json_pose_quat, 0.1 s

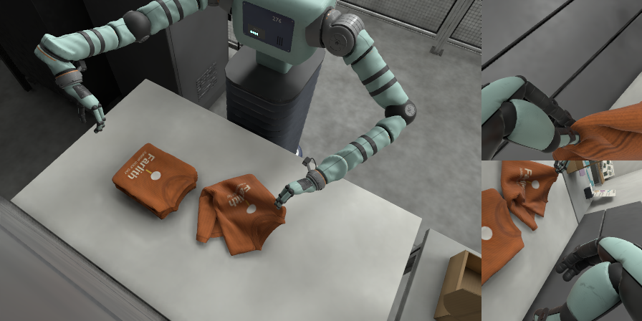R 671 -240 296, 41 4 -91, -2 100 3, 46, tips 13 10 104, 18 69 105, 3 69 105. L 529 307 131, 64 -30 -71, -64 29 -71, 0, tips 12 -30 105, 18 -42 105, 3 -43 107. Base. Camera 948 412 1028, -46 -27 -85, -52 85 2
{"right": {"position": [0.671, -0.240, 0.296], "rotation": [0.209, -0.005, 0.978, 0.018], "gripper": 0.046, "thumb": [0.013, 0.010, 0.104], "index": [0.018, 0.069, 0.105], "middle": [0.003, 0.069, 0.105]}, "left": {"position": [0.529, 0.307, 0.131], "rotation": [0.204, -0.498, 0.778, -0.324], "gripper": 0.000, "thumb": [0.012, -0.030, 0.105], "index": [0.018, -0.042, 0.105], "middle": [0.003, -0.043, 0.107]}, "base": [0.000, 0.000, 0.000]}

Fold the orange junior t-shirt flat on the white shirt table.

{"right": {"position": [0.671, -0.242, 0.295], "rotation": [0.209, -0.005, 0.978, 0.019], "thumb": [0.013, 0.009, 0.104], "index": [0.017, 0.069, 0.105], "middle": [0.003, 0.068, 0.105]}, "left": {"position": [0.528, 0.305, 0.132], "thumb": [0.018, -0.072, 0.080], "index": [0.015, -0.015, 0.088], "middle": [0.005, -0.027, 0.096]}, "base": [0.000, 0.006, 0.000]}
